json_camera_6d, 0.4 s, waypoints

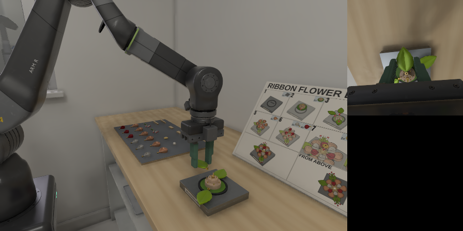R 79 129 569, 1 96 27, 90 -12 42, 36. Base. Camera 346, -1 -96 -27
{"arm": {"position": [0.079, 0.129, 0.569], "rotation": [-0.443, -0.235, 0.865, 0.897, -0.124, 0.425], "gripper": 0.036}, "base": [0.000, 0.000, 0.000]}

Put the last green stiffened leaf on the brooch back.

{"arm": {"position": [0.079, 0.148, 0.574], "rotation": [-0.444, -0.232, 0.866, 0.896, -0.125, 0.426], "gripper": 0.020}, "base": [0.000, 0.000, 0.000]}
